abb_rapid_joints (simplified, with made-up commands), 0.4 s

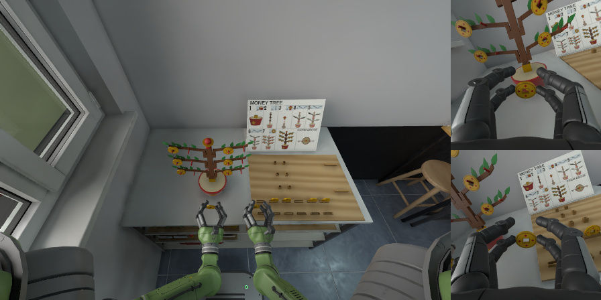R joints -42 -31 -5 95 50 55 41, 400 -134 132, 100 1 -7, -1 -96 -29, 33, tips 18 -25 147, 18 24 147, -18 26 147, -18 -26 147. L joints -65 -26 6 83 60 79 -13, 399 56 130, 100 2 -7, -1 -95 -31, 34, tips 18 25 147, 18 -25 146, -18 -26 146, -18 26 147. Torso joints 812. Base. Head 0 52. Camera 106 -1 891, 61 0 -79, 0 -100 0
T_ROB_R: MoveAbsJ [-41.6,-30.6,-4.6,94.9,49.6,54.6,41.2], v10, fine, tool0;
T_ROB_R: g_MoveTo 33.5;
T_ROB_R: Set_thumb [18.3,-25.0,146.7];
T_ROB_R: Set_index [18.4,24.5,146.7];
T_ROB_R: Set_middle [-18.4,25.8,146.8];
T_ROB_R: Set_ring [-18.4,-25.9,146.7];
T_ROB_L: MoveAbsJ [-64.6,-26.0,6.1,83.3,59.9,78.5,-12.6], v10, fine, tool0;
T_ROB_L: g_MoveTo 34.0;
T_ROB_L: Set_thumb [18.3,24.8,146.7];
T_ROB_L: Set_index [18.4,-25.1,146.4];
T_ROB_L: Set_middle [-18.4,-25.7,146.3];
T_ROB_L: Set_ring [-18.4,25.9,146.5];
Set_torso [811.5];
Set_base [0.0,0.0,0.0];
Set_head [0.0,52.1];

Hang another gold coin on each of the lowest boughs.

T_ROB_R: MoveAbsJ [-41.3,-30.6,-4.2,95.5,50.2,53.7,42.1], v20, fine, tool0;
T_ROB_R: g_MoveTo 33.4;
T_ROB_R: Set_thumb [18.3,-24.4,146.7];
T_ROB_R: Set_index [18.4,24.8,146.8];
T_ROB_R: Set_middle [-18.4,16.9,144.8];
T_ROB_R: Set_ring [-18.4,-15.9,144.7];
T_ROB_L: MoveAbsJ [-63.1,-26.6,6.4,84.0,59.9,76.8,-13.3], v20, fine, tool0;
T_ROB_L: g_MoveTo 34.4;
T_ROB_L: Set_thumb [18.3,25.1,146.8];
T_ROB_L: Set_index [18.4,-25.4,146.5];
T_ROB_L: Set_middle [-18.4,-15.7,144.3];
T_ROB_L: Set_ring [-18.4,16.8,144.5];
